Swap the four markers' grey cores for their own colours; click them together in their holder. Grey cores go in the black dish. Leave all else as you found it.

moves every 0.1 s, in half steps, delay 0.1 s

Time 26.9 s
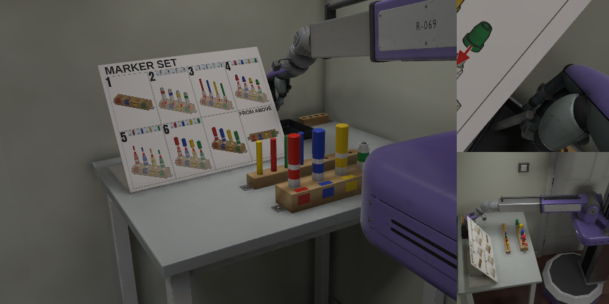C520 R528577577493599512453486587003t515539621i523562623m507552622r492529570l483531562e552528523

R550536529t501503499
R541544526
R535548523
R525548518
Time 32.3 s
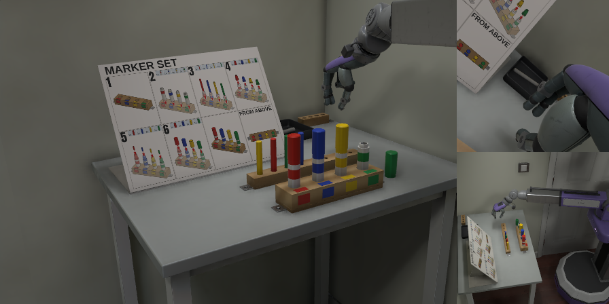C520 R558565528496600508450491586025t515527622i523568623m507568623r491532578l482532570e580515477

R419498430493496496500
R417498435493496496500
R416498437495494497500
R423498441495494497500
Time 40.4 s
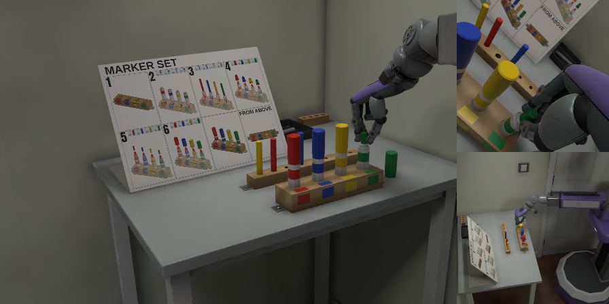C520 R566573487500600500444500583004t516539622i524562623m506554622r492530572l483531565e588520441

Rt500499500i500501500m500502500r500500499l501500500
Rt500499500i500501500r500500499l500500499
Rt500497500i500503500m500504500
Rt500492500i500506500m500511500r500500501l500500502
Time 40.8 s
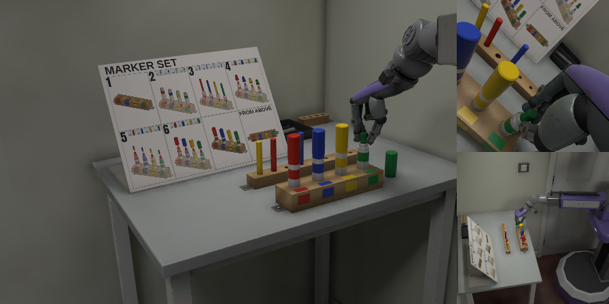C520 R566573487500600500444500583007t515538622i524564623m506556622r492530573l482531565e588520441

Rt500491500i500506500m500511500r500501503l500501502
Ri500503500l500501502
Ri500500499m500502501r499501503l500501502
Ri500498500r499501503l500500504
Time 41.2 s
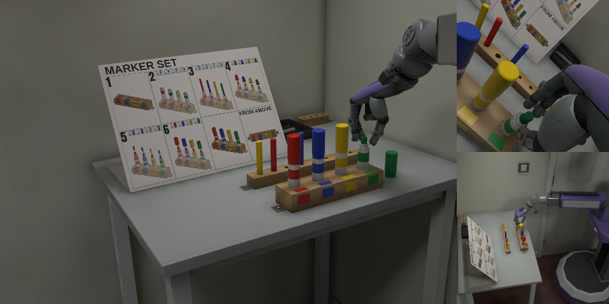C520 R566573487500600500444500583024t515529622i524570623m506567622r492530575l482532566e588520441

Ri500498500l500500504
hold
Ri500499500
hold
hold
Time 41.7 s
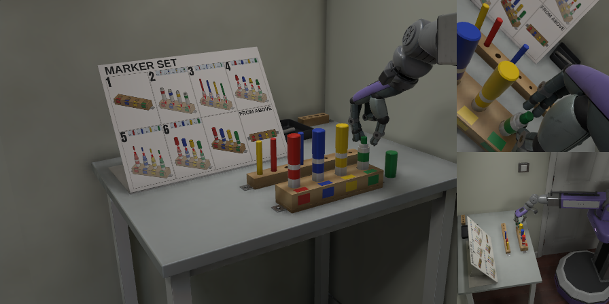C520 R566573487500600500444500583024t515528622i524567623m506567623r491532578l482532570e588520441

R504472500t500497500i500503500m500503500
R513446505t500493500i500506500m500507500
R541450524i500506500
R570476544
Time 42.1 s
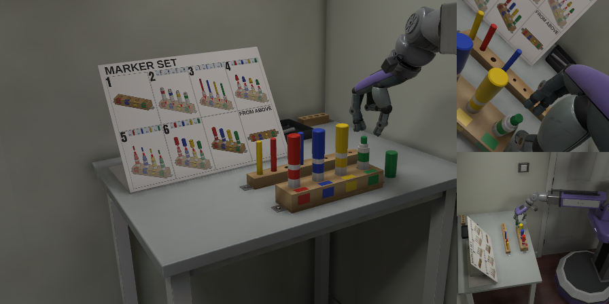C520 R568567488500600500444500583033t515524622i524571623m506572623r491532578l482532570e588515441

R579516551
R570546544
R543560525
R519556510
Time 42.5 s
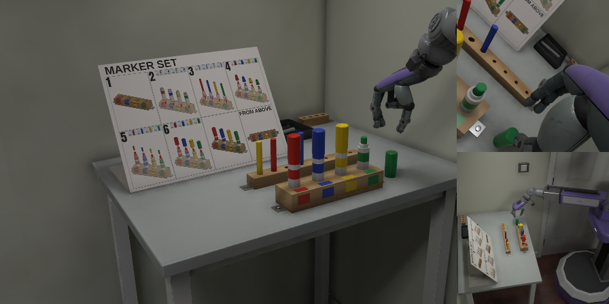C520 R582571497499600500444500583037t515521622i524574623m506574623r491532578l482532570e600517450

R504534500
hold
hold
hold
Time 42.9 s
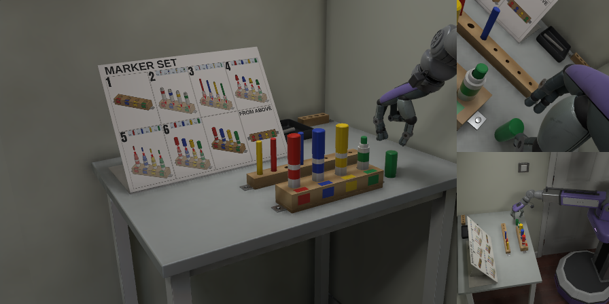C520 R583578498500600500444500583037t515521622i524574623m506574623r491532578l482532570e602523452

R500498500
hold
R500498500
R500498500
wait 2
R501522498t500503500i500497500m500497500
R503546499t500506499i500496500m500496499r500500499
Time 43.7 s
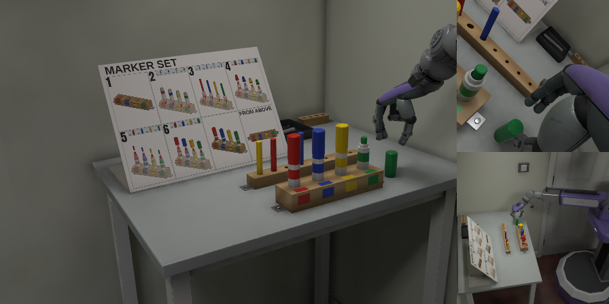C520 R583578498500600500444500583037t515521622i524574623m506574623r491532578l482532570e602523452

R503560499t500502500i500498500m500498500
R501556498
R501540498
R500522500
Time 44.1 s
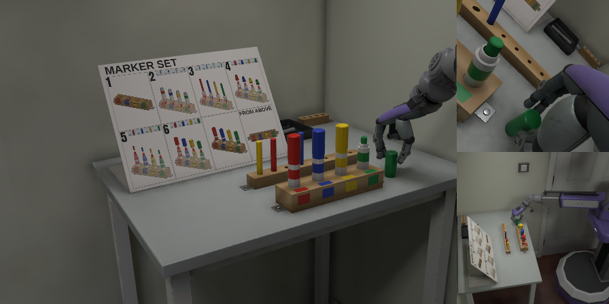C520 R583590498500600500444500583032t515524622i524571623m506571623r491532578l482532570e602532452

R500510500
hold
hold
Rt500503500i500495500m500495500
Rt500506500i500492500m500492500
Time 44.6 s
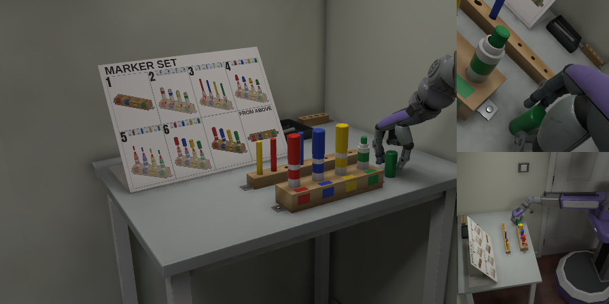C520 R583592498500600500444500583032t515524622i524571623m506571623r491532578l482532570e602535453

R501498498t500509500m500492500
Rt500509500i500493499m500494499
Rt500503499i499497500m500497499
Rt501512495i499492498m500492496r500499497l501500498
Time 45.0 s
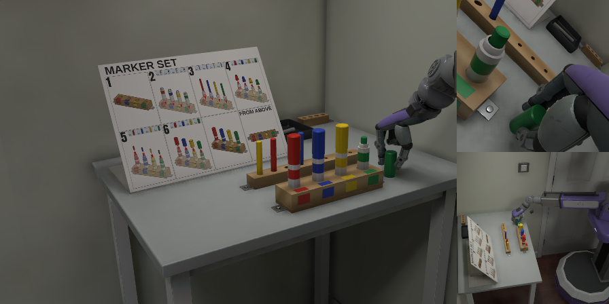C520 R583592498500600500444500583020t515530623i524564623m506564624r491532578l482532570e602535453

Rt503523490i498488497m499488494r500499496l502499496
Rt503526488i498486496m499487494r500499496
Rt503526489i498486496m499487495r500499496l502499496
Rm500487495r500499496l501499496
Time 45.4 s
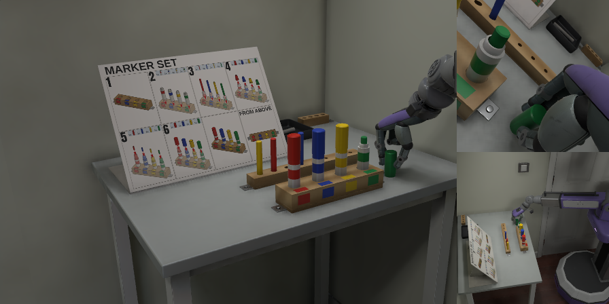C520 R583592498500600500444500583017t515531621i524563623m506562622r491531575l483531566e602535453

Rr500499496l501499496
Ri497486496r500499496l501500496
Rr500499496
R500496500r500499496l500500498
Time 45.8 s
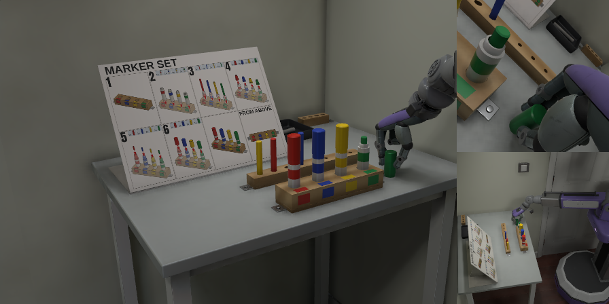C520 R583592498500600500444500583016t515531622i525562623m506563623r491529571l484530561e602535453

R500482500r500499496l500500498
R501464498
R501442498r500500496l500501499
R501424498
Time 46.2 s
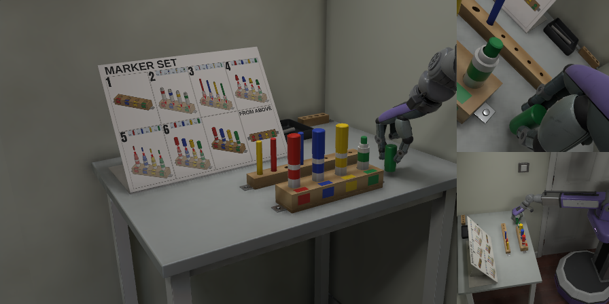C520 R583587498500600500444500583016t515531622i524562623m506563623r492528567l483530558e602532452

R501410498
R501404498r500500497l501500500
R498402499
R491404495
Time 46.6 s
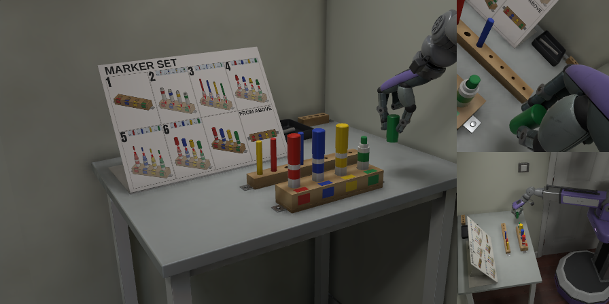C520 R583569498500600500444500583016t515531622i524562623m506563623r492528565l483531557e602518452

R469424481
R447450467
R433478460
R431496459
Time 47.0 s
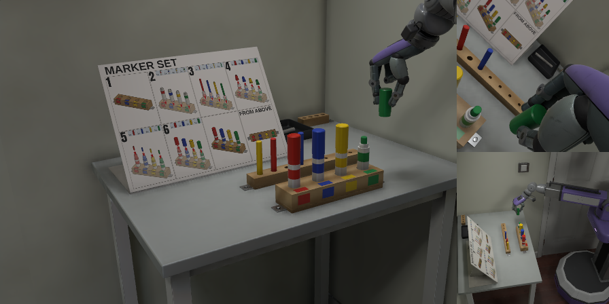C520 R576555493500600500444500583016t515531622i524562623m506563623r492528565l483531556e597505448

R444504466
R460504477
R480500487
hold
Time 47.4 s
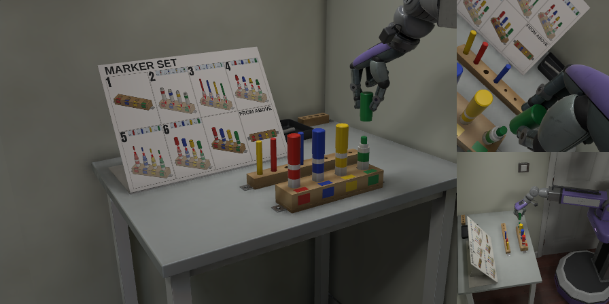C520 R565556487500600500444500583016t515531622i524562623m506563623r492528565l483531556e587505442

hold
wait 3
R501500498
hold
hold
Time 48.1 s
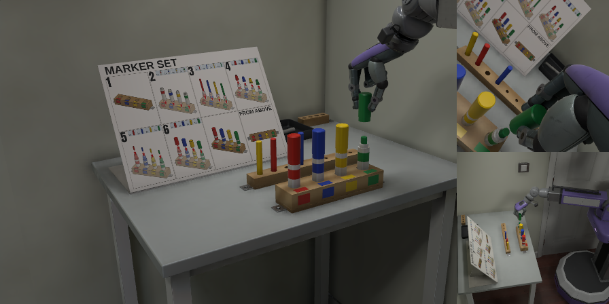C520 R565556487500600500444500583016t515531622i524562623m506563623r492528565l483531556e586505441

hold
R503512499
R503524499
R503528499
R503524499
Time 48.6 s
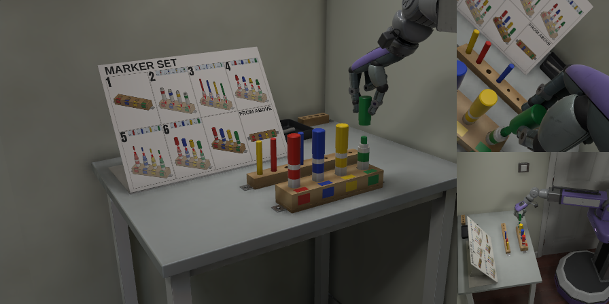C520 R565558487500600500444500583016t515531622i524562623m506563623r492528565l483531556e587507441

R501522498
R501522498
R501520498
R500518500
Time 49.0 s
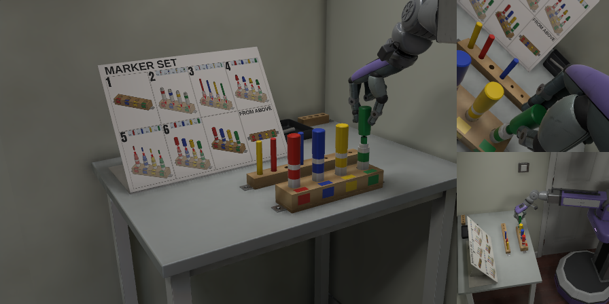C520 R565563487500600500444500583016t515531622i524562623m506563623r492528565l483531556e587511441

R500514500
R501514498
R503512499
R503512499
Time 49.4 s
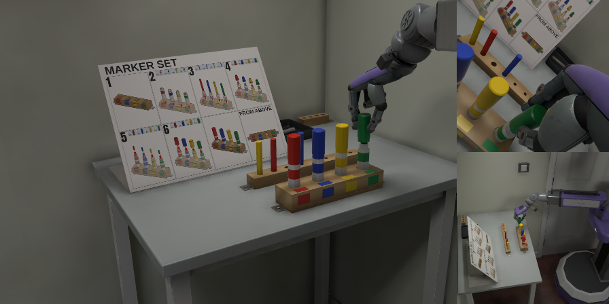C520 R565567487500600500444500583016t515531622i524562623m506563623r492528565l483531556e587514441

hold
hold
hold
R500506500t503532484i496481494m499483492
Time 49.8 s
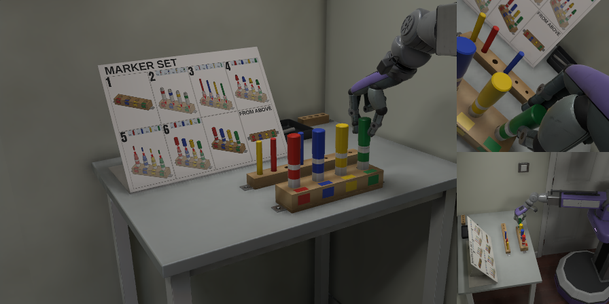C520 R565569487500600500444500583016t515531622i524562623m506563623r492528565l483531556e587516441

R500512500t503533483i496480494m499482492
R501514498
R501518498t504533483
R501522498
